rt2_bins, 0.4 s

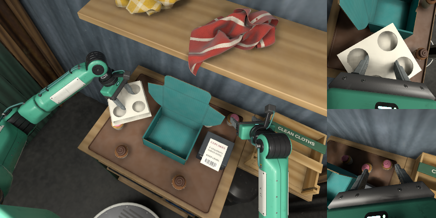R 718 -201 181, 60 39 -70, 54 -84 0, 74. L 583 251 141, 5 -43 -90, -100 -9 -1, 65. Base. Camera 266 -96 901, 42 22 -88, 50 -87 1

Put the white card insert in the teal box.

0 128 128 128 128 128 128 83 102 68 123 128 127 210 110 128 128 128
